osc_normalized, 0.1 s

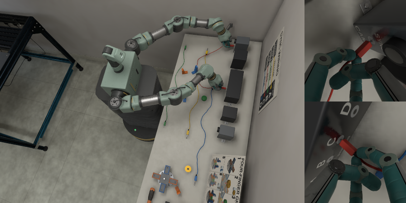R 679 100 53, 49 -4 -87, -87 8 -49, 17, tips 0 28 103, 8 7 147, -8 7 147. L 713 474 53, 49 -5 -87, 87 -8 49, 17, tips 0 -28 103, 2 -6 144, -14 -5 149. Base. Camera 563 -563 1437, -24 32 -91, 96 19 -19

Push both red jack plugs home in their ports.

[0.009, -0.003, 0.001, 0.000, 0.000, 0.000, 0.79, 0.000, 0.000, -0.006, 0.047, 0.009, 0.024, -0.044, 0.006, 0.026, 0.011, 0.001, 0.002, 0.000, 0.000, 0.000, 0.96, 0.000, 0.000, -0.006, 0.060, 0.004, 0.038, 0.000, 0.000, 0.000, 0.000, 0.000, 0.000]
